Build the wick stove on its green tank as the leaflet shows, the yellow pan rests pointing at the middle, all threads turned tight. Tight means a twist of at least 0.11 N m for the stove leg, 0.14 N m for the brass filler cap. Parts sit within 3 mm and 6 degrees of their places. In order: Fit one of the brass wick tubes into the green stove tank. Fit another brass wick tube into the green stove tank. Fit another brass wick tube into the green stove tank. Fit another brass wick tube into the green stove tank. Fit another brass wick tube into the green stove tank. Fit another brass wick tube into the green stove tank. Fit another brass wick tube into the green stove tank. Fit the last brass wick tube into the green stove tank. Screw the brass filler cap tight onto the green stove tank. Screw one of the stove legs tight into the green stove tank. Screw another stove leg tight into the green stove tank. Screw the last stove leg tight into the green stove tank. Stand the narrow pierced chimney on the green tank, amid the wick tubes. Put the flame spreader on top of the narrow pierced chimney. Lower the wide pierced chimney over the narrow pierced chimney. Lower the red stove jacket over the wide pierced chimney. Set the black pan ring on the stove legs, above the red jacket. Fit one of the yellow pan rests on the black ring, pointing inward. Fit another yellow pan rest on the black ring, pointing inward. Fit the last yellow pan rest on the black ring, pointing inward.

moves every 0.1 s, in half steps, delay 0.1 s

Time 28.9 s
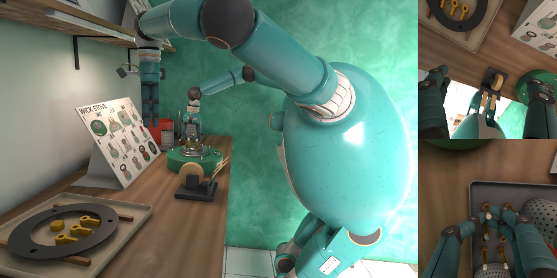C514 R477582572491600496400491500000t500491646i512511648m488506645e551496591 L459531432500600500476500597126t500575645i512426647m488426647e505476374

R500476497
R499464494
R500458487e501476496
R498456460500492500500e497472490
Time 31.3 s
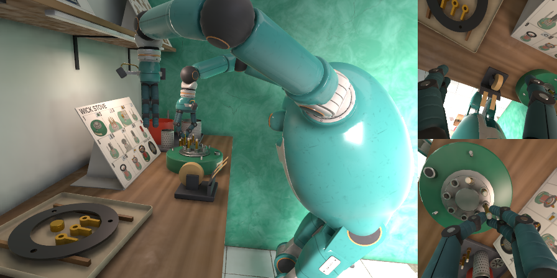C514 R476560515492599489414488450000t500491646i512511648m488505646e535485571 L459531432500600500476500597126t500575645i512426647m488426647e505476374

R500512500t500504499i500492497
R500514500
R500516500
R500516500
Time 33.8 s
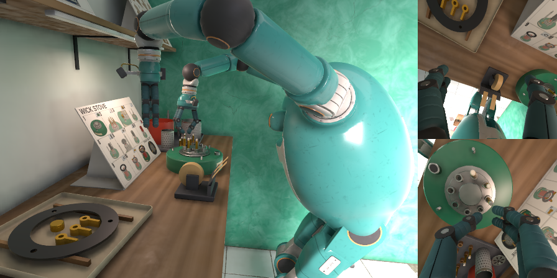C514 R476557523492599488412487455016t500483646i512516647m488516646e539483575 L459531432500600500476500597126t500575645i512426647m488426647e505476374

R506524596502522497500
R506528596501522498500e533508539
R506528596501524498500
R505524595504524498500
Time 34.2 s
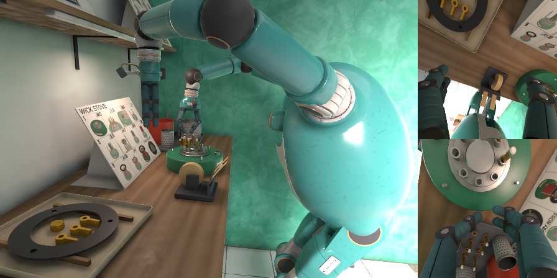C514 R477562542492599490406489468016t500483646i512517647m488516646e545485582 L459530432500600500476500597126t500575645i512426647m488426647e505476373

R505522598504524498500
R504516599504522498500
R504514599504522498500
R503514594503522500500e519508518
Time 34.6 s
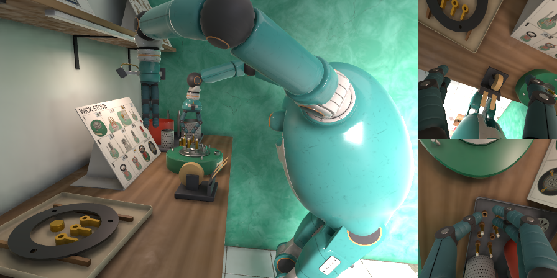C514 R478566566492600495401491488016t500483646i512517647m488516646e552489590 L459531432500600500476500597126t500575645i512426647m488426647e505476373

R502518585503522500500e514504511
R500522568503516500500
R501530544501508498500
R502528524
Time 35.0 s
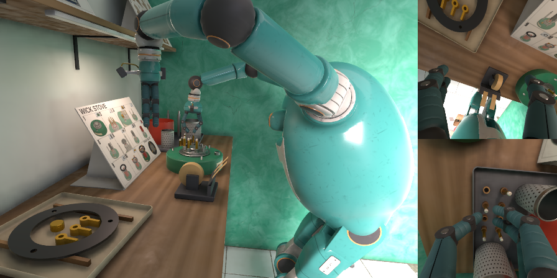C514 R478572582492600497400492500016t500483646i512517647m488516646e554492592 L459531432500600500476500597126t500575645i512426647m488426647e505476374

R499512507
hold
hold
hold
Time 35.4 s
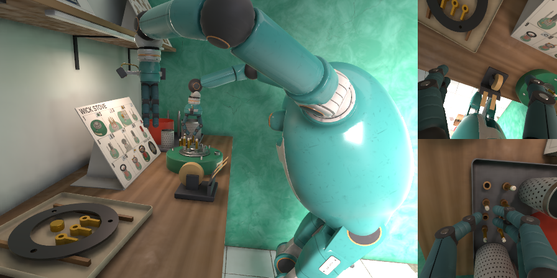C514 R478573583492600497400492500016t500483646i512517647m488516646e554493593 L459531432500600500476500597126t500575645i512426647m488426647e505476374

R499518502499502502500
R499536502498502503500
R500542500
R500536500
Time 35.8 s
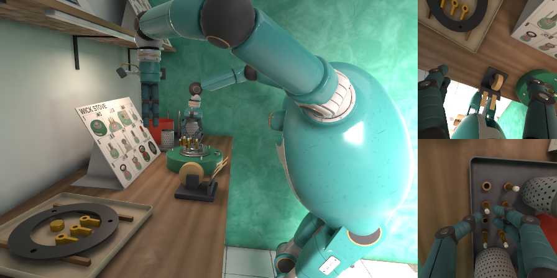C514 R478579583491600496400491501016t500483646i512517647m488516646e554496593 L459531432500600500476500597126t500575645i512426647m488426647e505476374

R502522501
hold
R500500500
Rt500505500i500496500m500496500
Rt500506500i500495500
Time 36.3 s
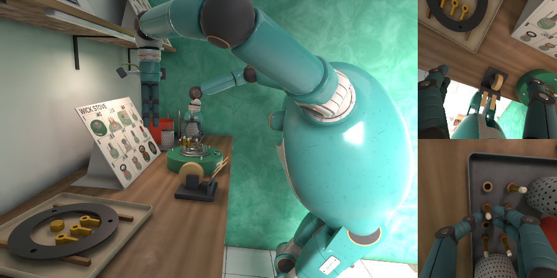C514 R478582583491600496400491501016t500483646i512517647m488516646e553498593 L459530432500600500476500597126t500575645i512426647m488426647e505476374

Rt500506500i500495500m500495500
Rt500506500i500495500m500495500
Rt500506500i500495500m500495500
Rt500501500i500499500m500495500
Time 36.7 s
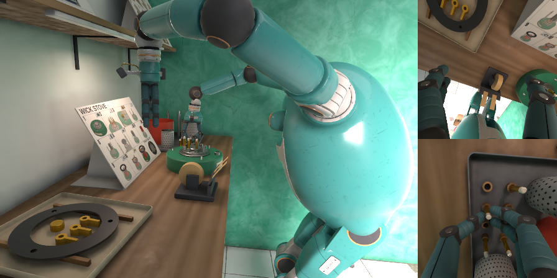C514 R478582583491600496400491501004t500490646i512512647m488511647e553498593 L459531432500600500476500597126t500575645i512426647m488426647e505476374

Rt500500499m500495500
Rt500503499i500497499m500499500
Rt500508497i500495498m500499499
Ri500494498
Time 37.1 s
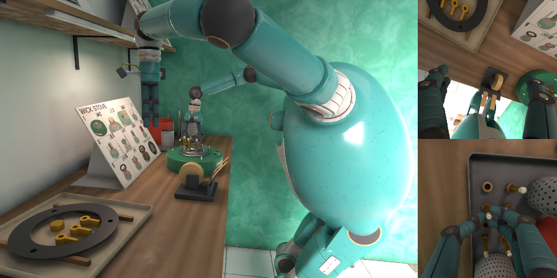C514 R478582583491600496400491501001t500491646i512512647m488506647e553498593 L459531432500600500476500597126t500575645i512426647m488426647e505476374

R500498500m500499499
R500488500t500505498
R500474500
R502460491500498500500
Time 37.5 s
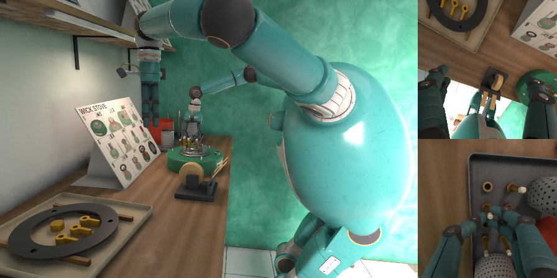C514 R478580583491600496400491501000t500493646i512512647m488506646e554496593 L459531432500600500476500597126t500575645i512426647m488426647e505476374

R506452479500496500500
R513454451500486500500e510464497
R520460422501474498500
R525466406501468498500
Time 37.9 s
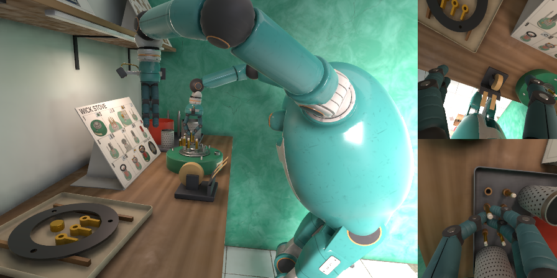C514 R480571575491600496401491493000t500493646i512512647m488506646e556489593 L459531432500600500476500597126t500575645i512426647m488426647e505476374

R526472401500468500500
R526474401500468500500
R526470401498466499500e485474481
R527468400498466499500
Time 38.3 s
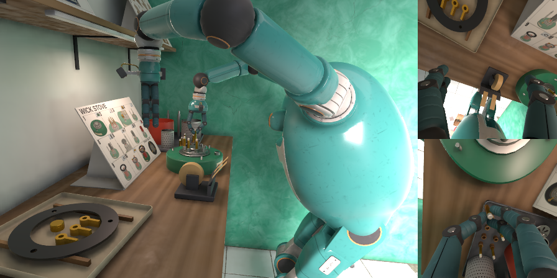C514 R485565556492600495405491471000t500493646i512512647m488506646e555486591 L459531432500600500476500597126t500575645i512426647m488426647e505476374

R527468400500468500500
R526468401500468500500
R525472406498468499500
R523484419498474499500
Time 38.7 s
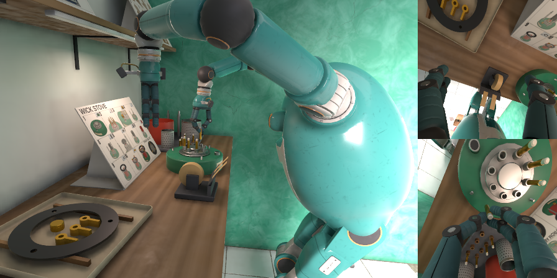C514 R493557531494600493417491445000t500493646i512512647m488506646e549481584 L459530432500600500476500597126t500575645i512426647m488426647e505476374

R518498435500482500500e477490474
R511516463500490500500e484496482
R504526485
R501520496
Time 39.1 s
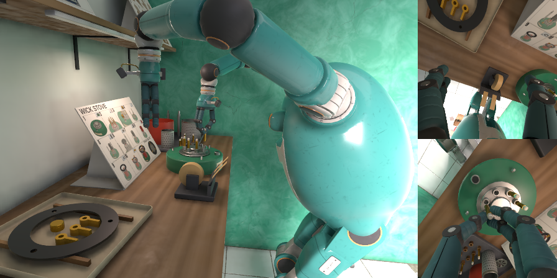C514 R496557519495600492424491436000t500493646i512512647m488506646e546479580 L459531432500600500476500597126t500575645i512426647m488426647e505476374

hold
hold
hold
R500500503492500501500
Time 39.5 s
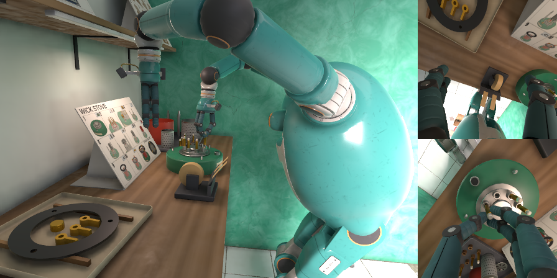C514 R496560519495600492424491436000t500493646i512512647m488506646e545481580 L459531432500600500476500597126t500575645i512426647m488426647e505476374

R504504505488500503500
R504510505492500501500
R502512501
R498514499
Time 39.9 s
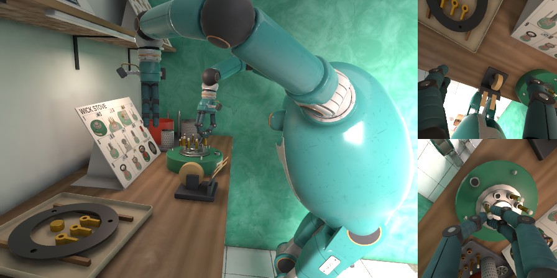C514 R497561520494599486424486437000t500493646i512512647m488506646e547483583 L459530432500600500476500597126t500575645i512426647m488426647e505476374

R498516499
R500516500t500504499
R502514501
hold
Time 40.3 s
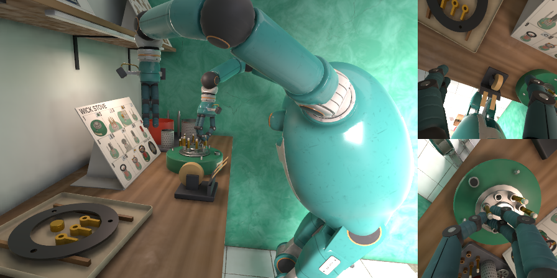C514 R497564519494599486424487437000t500492646i512512647m488506646e546484583 L459531432500600500476500597126t500575645i512426647m488426647e505476374

Ri500492497
hold
hold
Rt500502499i500496499
Rt500501500i500500501
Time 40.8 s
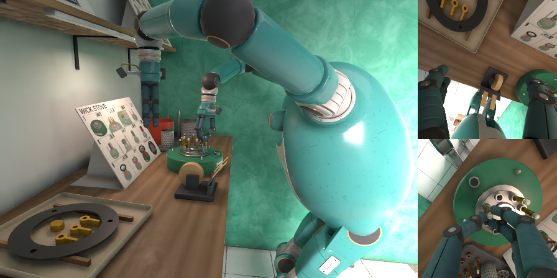C514 R497565519494599486424487437000t500492646i512512647m488506646e546484583 L459531432500600500476500597126t500575645i512426647m488426647e505476374

Rt500498500i500502500m500502500
Rt500497500i500503499m500503500
Rt500496500i500504499m500505500
Rt500491499i500506499m500507500
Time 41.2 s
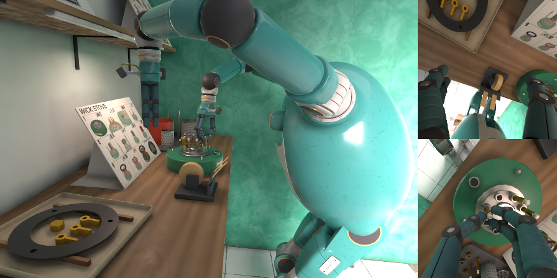C514 R497565519494599486424487437005t500490646i512515647m488508645e546484583 L459531432500600500476500597126t500575645i512426647m488426647e505476374

Rt500493500i500503500m500506501
Rt500496499i500499500m500505501
hold
hold
R500494500
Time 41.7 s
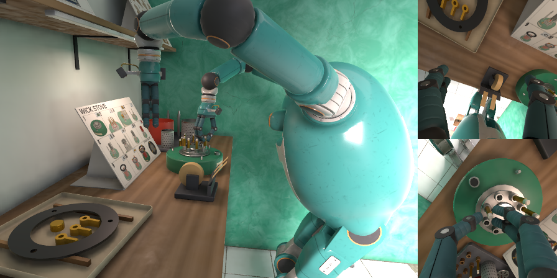C514 R497565519494599486424487437015t500483645i512516647m488515646e546484583 L459531432500600500476500597126t500575645i512426647m488426647e505476374

R498478499
R496464505500502500500
R492460519500504500500
R485472536501512498500t500499500m500502500
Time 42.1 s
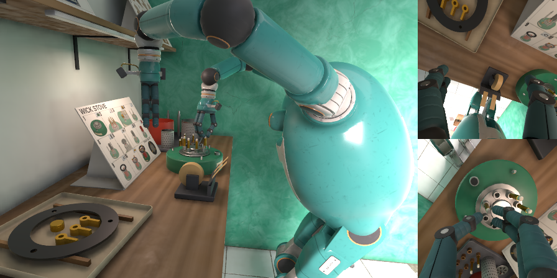C514 R496558521494599486423487438015t500483645i512516647m488515646e548482584 L459531432500600500476500597126t500575645i512426647m488426647e505476374

R477496553502526497500e514496511
R475516562502536497500e511504511
R472522565502538497500e509510512
R471524563502538497500e502512507
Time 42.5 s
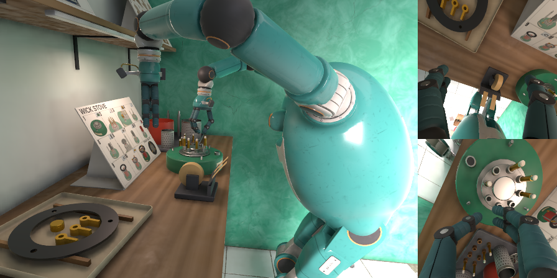C514 R490560534493599489410489458016t500483645i512516647m488517646e551483587 L459530432500600500476500597126t500575645i512426647m488426647e505476374

R472524562502538497500e502512507
R471520563502538497500e501512506
R471520563504536498500e500508503
R471516563503536500500
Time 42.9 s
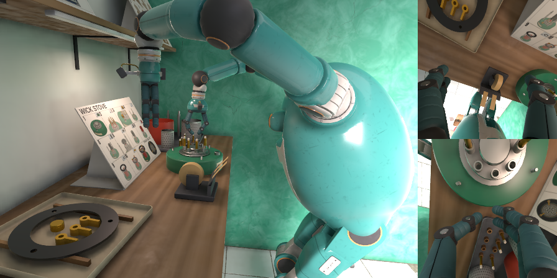C514 R483565548494600493401493485016t500483645i512516647m488517646e551485588 L459531432500600500476500597126t500575645i512426647m488426647e505476373

R470510565503538500500
R472514565503538500500
R468506564503538500500
R470504565503538500500
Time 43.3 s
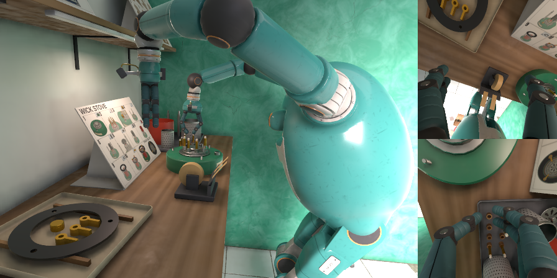C514 R476567563493600496401493514017t500483645i512516647m488517646e550488588 L459531432500600500476500597126t500575645i512426647m488426647e505476374

R470504565503536500500
R471506566503536502500
R470510565503538502500e486512492
R474518556502532501500e481514488
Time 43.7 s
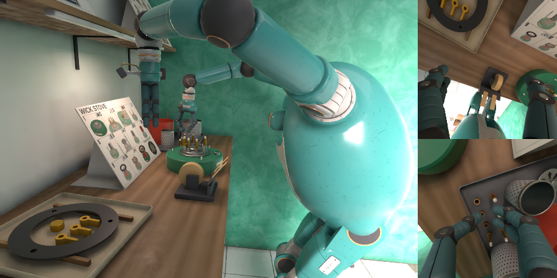C514 R470568577492600500409493542017t500483645i512516647m488517646e547491587 L459531432500600500476500597126t500575645i512426647m488426647e505476374

R481528541502520501500
R489526524502510501500
hold
R497502500
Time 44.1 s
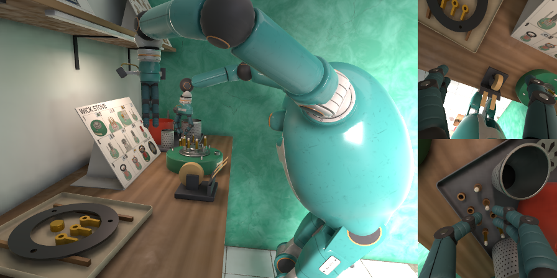C514 R467573584492600501414492550017t500483645i512516647m488517646e544495585 L459531432500600500476500597126t500575645i512426647m488426647e505476374

hold
hold
R502518501
R502536501500500503500
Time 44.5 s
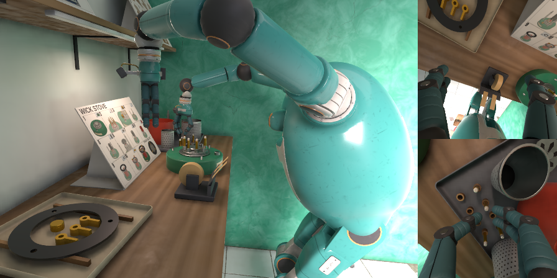C514 R467573583491600501414492550017t500483645i512516647m488517646e544495585 L459531432500600500476500597126t500575645i512426647m488426647e505476374

R501544498
R500536500
R500522500
hold
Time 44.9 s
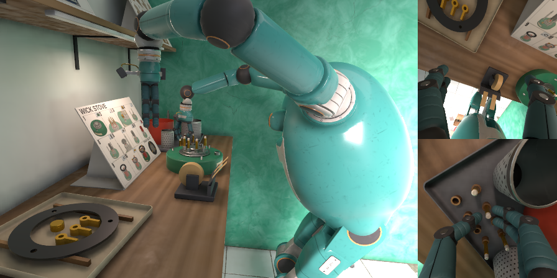C514 R467582583490600501414491550017t500483645i512516647m488517646e544499586 L459531432500600500476500597126t500575645i512426647m488426647e505476374

hold
Rt500504500i500495499m500497500
Rt500505500i500494499m500496500
Ri500494500m500496500
Rt500505500i500495500m500496500
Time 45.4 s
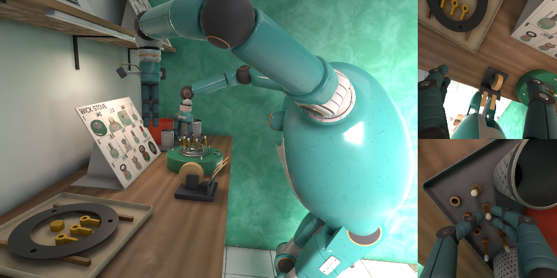C514 R467582583490600501414491550010t500486645i512512646m488514646e544500586 L459531432500600500476500597126t500575645i512426647m488426647e505476374

Rt500505500i500496500m500496500
Rt500502500m500496500
Rt500499500i500499500m500495500
Rm500495500
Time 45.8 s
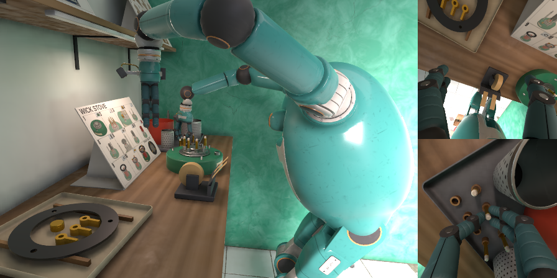C514 R467582583490600501414491550004t500488646i512510647m488509646e544500586 L459531432500600500476500597126t500575645i512426647m488426647e505476374

Rm500495500
Rt500504499i500497499m500500499
Rt500505498i500496498m500500499
R500488500t500505498
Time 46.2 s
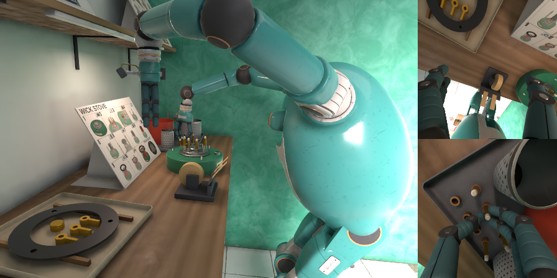C514 R467582583490600501414491550002t500489646i512510647m488506646e544500586 L459531432500600500476500597126t500575645i512426647m488426647e505476374

R500474500t500504499
R500458497500498500500t500503499i500496499
R502448491500496500500
R506440469498486499500e513460500
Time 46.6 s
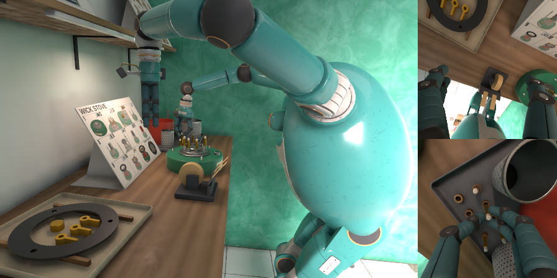C514 R467575583490600501414491549001t500490645i512510647m488506646e545497586 L459531432500600500476500597126t500575645i512426647m488426647e505476374

R510438445498474499500e512454497
R516454421501468498500
R519474404501466498500
R519488398498468499500
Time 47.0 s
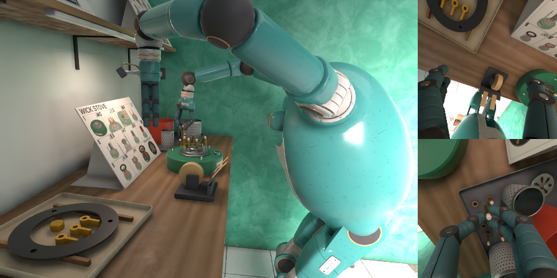C514 R471564566491600499404491528001t500490645i512510647m488506646e547487585 L459530432500600500476500597126t500575645i512426647m488426647e505476374

R517492397498468499500e486484482
R516488395498466499500e483482476
R514482397498466499500e481482472
R513474399500468500500
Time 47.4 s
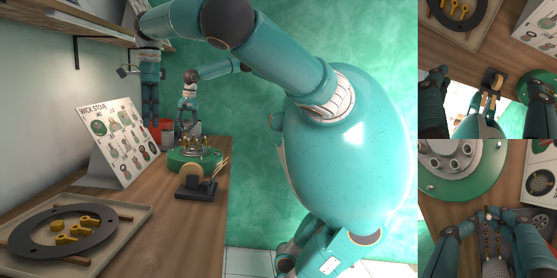C514 R475561543492600497400492503001t500490645i512510647m488506646e544484580 L459531432500600500476500597126t500575645i512426647m488426647e505476374

R513468406499468502500
R511480420498474499500
R509490436498482499500
R505508461i500495498
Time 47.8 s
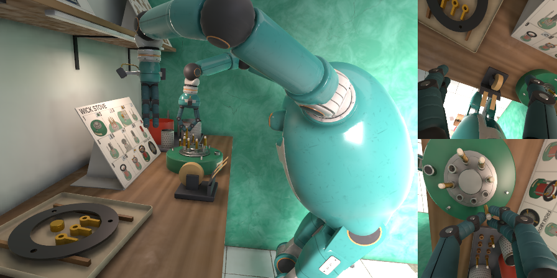C514 R477556527492600495401492485001t500490645i512510647m488506646e540481576 L459531432500600500476500597126t500575645i512426647m488426647e505476374

R502522484
R500518497
R500506500
hold
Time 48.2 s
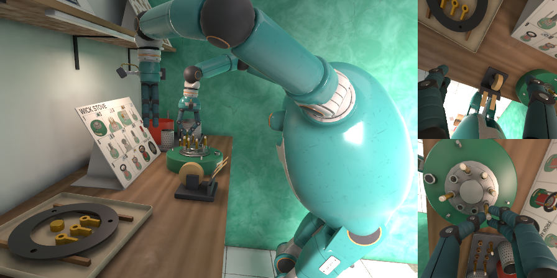C514 R478559523493600494402492483001t500490645i512510647m488506646e538483573 L459531432500600500476500597126t500575645i512426647m488426647e505476374

Ri500494498
Rm500499500
R500504500499498504500t500503499
R501506498498498506500e505494504
R501510498
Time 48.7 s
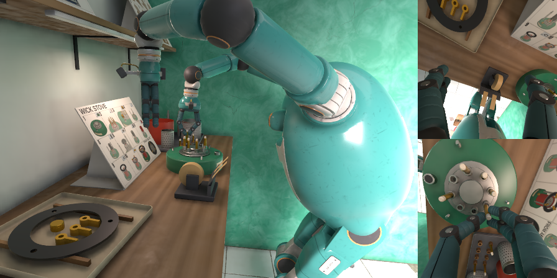C514 R478560523491599494402490483001t500489645i512509647m488505646e539482574 L459531432500600500476500597126t500575645i512426647m488426647e505476374

R498512499
R498512499t500504499
R500514500
R500516500
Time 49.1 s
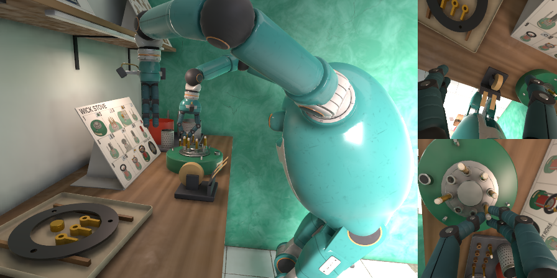C514 R478562522490599493402489483001t500490646i512509647m488505646e538483574 L459530432500600500476500597126t500575645i512426647m488426647e505476373

R500514500
R500508500
hold
hold
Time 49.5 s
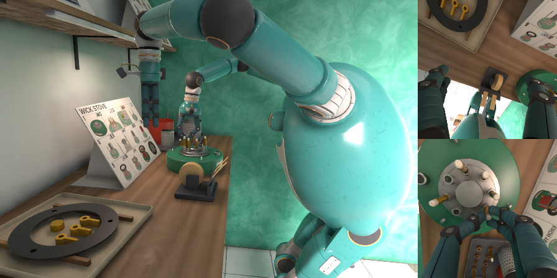C514 R478565522490599493402489483000t500490646i512509647m488505646e538484574 L459531432500600500476500597126t500575645i512426647m488426647e505476374

Rt500502499i500497499
Rt500499500i500499500
Rt500498500i500502500m500502500
Rt500497500i500503500m500503500
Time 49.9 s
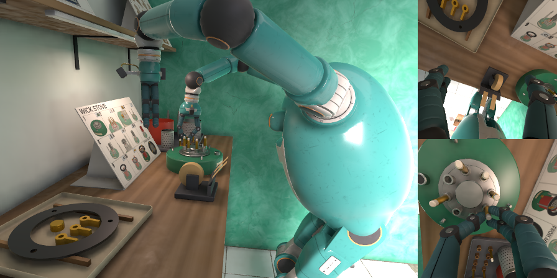C514 R478565522490599493402489483001t500489646i512510647m488505646e538484574 L459531432500600500476500597126t500575645i512426647m488426647e505476374

Rt500496500i500504500m500505500
Rt500495500i500506500m500507501
Ri500504500m500507501
hold
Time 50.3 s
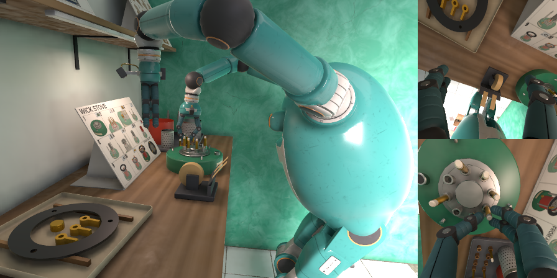C514 R478565522490599493402489483013t500484646i512515647m488512646e538484574 L459531432500600500476500597126t500575645i512426647m488426647e505476374

Ri500500499m500503500
Rm500502500
R500494500
R500480500
R499466504
